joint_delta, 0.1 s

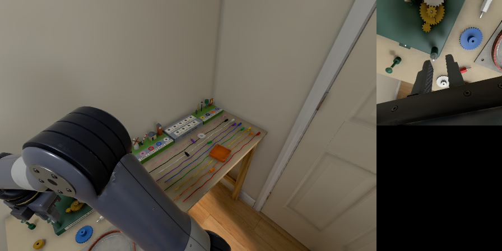R joints -33 34 78 0 67 80, 465 262 883, 0 1 -100, -74 -67 -1, 24. Torso joints 390. Base. Camera 5 97 1428, 59 -52 -62, -66 -75 0

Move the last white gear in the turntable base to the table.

R564501497498502437500 B500500500
